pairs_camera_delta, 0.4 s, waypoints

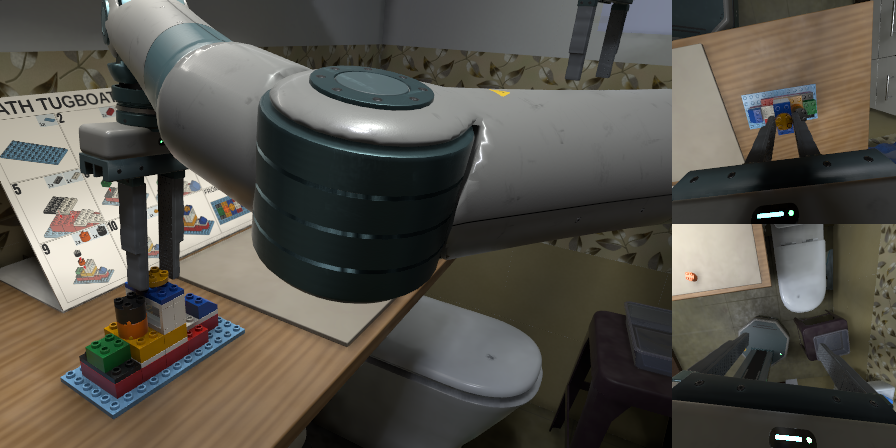R 467 -280 918, -5 93 38, 73 -22 65, 128. L -205 54 561, -9 94 32, -55 22 -81, 31. Camera 385, 5 -93 -38

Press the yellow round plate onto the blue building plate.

R: position x=+0 y=+0 z=+0 rotation rx=+0.0 ry=+0.0 rz=+0.1 | L: position x=-1 y=+10 z=+3 grip=-31
